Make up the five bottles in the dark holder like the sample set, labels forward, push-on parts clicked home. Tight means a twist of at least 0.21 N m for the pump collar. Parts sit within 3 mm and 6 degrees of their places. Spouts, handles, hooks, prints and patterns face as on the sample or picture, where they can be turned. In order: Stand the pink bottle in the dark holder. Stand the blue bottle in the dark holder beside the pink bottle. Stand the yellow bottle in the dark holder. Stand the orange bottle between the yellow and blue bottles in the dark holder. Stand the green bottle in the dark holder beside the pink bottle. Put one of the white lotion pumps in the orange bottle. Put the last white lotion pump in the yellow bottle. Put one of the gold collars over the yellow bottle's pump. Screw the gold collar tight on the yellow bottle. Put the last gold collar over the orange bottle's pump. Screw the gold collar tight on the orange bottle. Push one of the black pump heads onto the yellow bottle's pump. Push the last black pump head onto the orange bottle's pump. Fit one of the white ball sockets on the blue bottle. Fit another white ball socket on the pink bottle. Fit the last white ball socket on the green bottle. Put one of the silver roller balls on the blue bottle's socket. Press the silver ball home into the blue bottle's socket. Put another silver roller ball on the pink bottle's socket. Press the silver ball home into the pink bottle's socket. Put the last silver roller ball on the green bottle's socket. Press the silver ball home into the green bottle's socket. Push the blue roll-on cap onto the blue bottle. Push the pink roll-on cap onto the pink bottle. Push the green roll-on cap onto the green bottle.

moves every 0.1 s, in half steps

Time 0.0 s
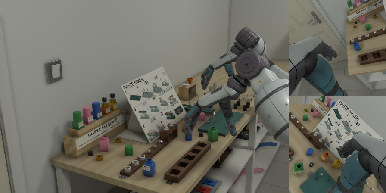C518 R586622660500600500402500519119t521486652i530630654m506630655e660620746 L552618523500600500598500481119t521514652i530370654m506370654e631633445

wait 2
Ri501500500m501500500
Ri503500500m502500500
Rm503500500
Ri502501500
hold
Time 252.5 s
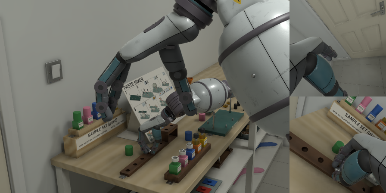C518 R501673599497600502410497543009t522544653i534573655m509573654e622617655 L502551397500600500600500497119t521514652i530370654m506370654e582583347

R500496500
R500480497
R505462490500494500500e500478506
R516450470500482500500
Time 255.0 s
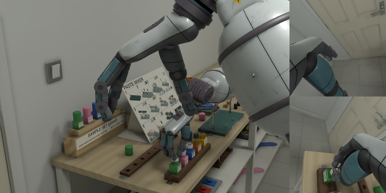C518 R526654554498600498413497451010t522543654i534573655m509574654e623610657 L502551397500600500600500497119t521514652i530370654m506370654e582583347

hold
Ri500501500m500501500
Rt500499500i500501500m500502500
Rt500498500i500503500m500504501
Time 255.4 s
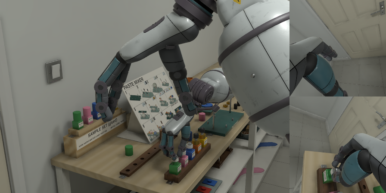C518 R526655554498600498413497451013t522542653i534575655m509575654e623610657 L502551397500600500600500497119t521514652i530370654m506370654e582583347

Rt500497500
Rt500498500m501504501
hold
R499498501
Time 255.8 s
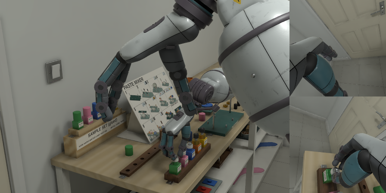C518 R526654554498600498413497451018t521539653i534577655m510578654e623610657 L502551397500600500600500497119t521514652i530370654m506370654e582583347

R497494500503500497500m500502500
R496488498m500501500
R494486497502498496500m499498500
R496488498502498496500
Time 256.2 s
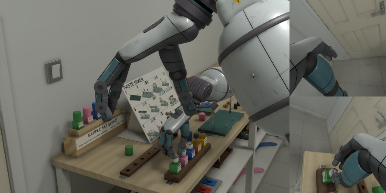C518 R525653554500600500413499451018t521539653i534577655m510579654e621610656 L502551397500600500600500497119t521514652i530370654m506370654e582583347

hold
hold
hold
R500500500t500504500i499495500m500496500
Rt500506500i499494500m500495500
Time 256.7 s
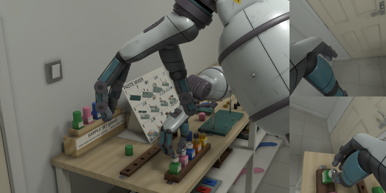C518 R525652554501600500413501450013t521541654i534575655m509575655e620610656 L502551397500600500600500497119t521514652i530370654m506370654e582583347

Ri500494500m500495500
Rt500505500i500494500m500495500
Rt500505500i500494500m500495500
Rt500505500i500494500m500495500
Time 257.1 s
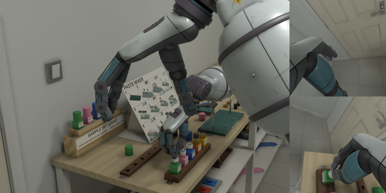C518 R525652554501600500413501450000t522548654i534567655m509568655e620610656 L502551397500600500600500497119t521514652i530370654m506370654e582583347

R500506500t500501499i500497499m500499499
R500514500t500506497i499496498m500497498
R500522500t500506498m500498499
R500526500m500497500
